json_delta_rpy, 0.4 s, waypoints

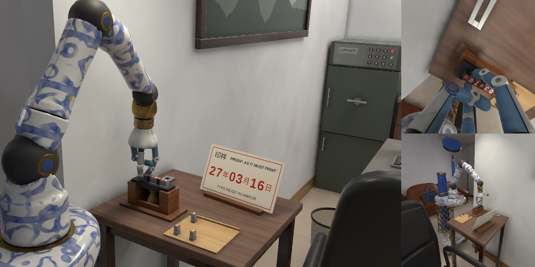R 499 16 113, 2 7 -100, -7 -99 -7, 28, tips 0 29 102, 16 10 150, -16 9 149. Base. Camera -551 -672 608, 87 41 -28, 43 -90 3

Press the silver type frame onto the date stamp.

{"arm": {"position": {"x": 0.0, "y": -0.2, "z": 0.1}, "grip": 0.25, "thumb": {"thumb_x": 0.0, "thumb_y": -0.1, "thumb_z": 0.1}, "index": {"index_x": 5.4, "index_y": 3.0, "index_z": 0.0}, "middle": {"middle_x": -6.0, "middle_y": 3.9, "middle_z": 0.0}}}
